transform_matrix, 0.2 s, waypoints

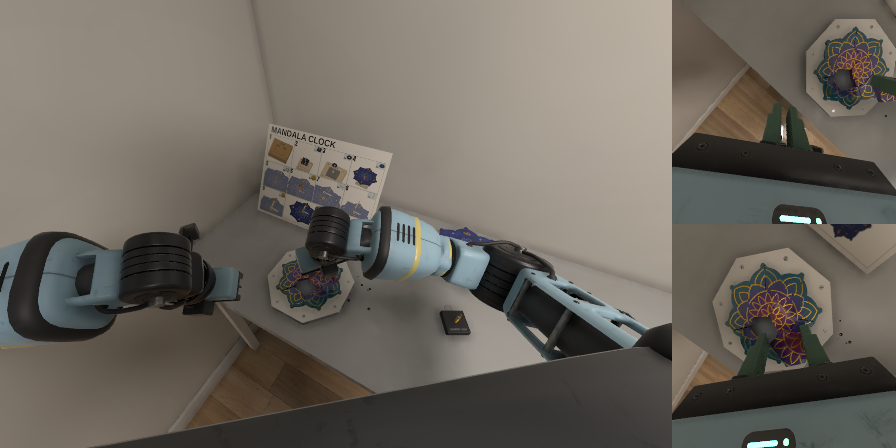R 483 -25 95, 30 7 -95, 23 -97 0, 44. L 409 171 153, 32 -3 -95, -10 -100 0, 9. Base. Head -9 46. Camera 147 -12 595, 69 -11 -72, -15 -99 0
right matrix: 0.925 0.229 0.304 0.483 0.217 -0.973 0.074 -0.025 0.312 -0.003 -0.950 0.095; gripper: 0.044
left matrix: 0.942 -0.096 0.322 0.409 -0.090 -0.995 -0.032 0.171 0.324 0.001 -0.946 0.153; gripper: 0.009
base: 0.000 0.000 0.000
head: -0.151 0.799

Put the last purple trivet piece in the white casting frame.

right matrix: 0.901 0.298 0.314 0.495 0.283 -0.955 0.094 0.016 0.328 0.004 -0.945 0.078; gripper: 0.036
head: -0.154 0.798
